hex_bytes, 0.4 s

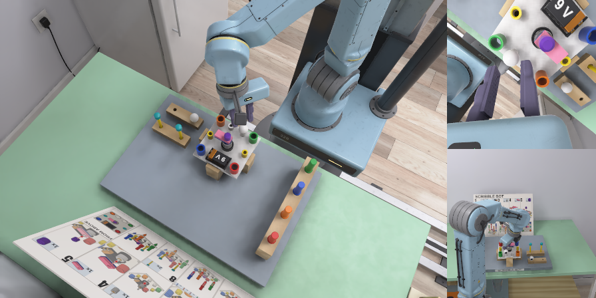R 35 696 384, 12 94 -33, -93 -1 -37, 28. Camera 852, 1 91 41, 100 -1 0

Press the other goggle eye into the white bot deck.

528A887817FD7E37FC9D6
